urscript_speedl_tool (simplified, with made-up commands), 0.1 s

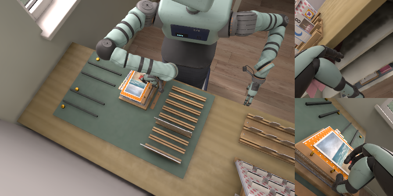R -89 971 470, -5 100 -5, -90 -2 44, 17, tips 14 19 90, 14 59 91, 5 36 62. L 455 1112 439, 0 100 1, 27 -1 96, 81, tips 13 10 103, 18 -89 104, 3 -90 105. Base. Camera 1832, -10 92 37, 99 10 0

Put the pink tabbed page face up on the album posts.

right: speedl(in_tool([0.000, 0.000, 0.000, 0.00, 0.00, 0.00]), a=5)
right: rq_move(185)
right: set_thumb([0.010, -0.050, 0.060])
right: set_index([0.000, 0.060, 0.070])
right: set_middle([-0.010, 0.010, 0.090])
left: speedl(in_tool([0.000, 0.000, 0.000, 0.00, 0.00, 0.00]), a=5)
left: rq_move(0)
left: set_thumb([0.000, 0.000, 0.000])
left: set_index([0.000, 0.000, 0.000])
left: set_middle([0.000, 0.000, 0.000])
set_base([0.000, 0.000, 0.00])
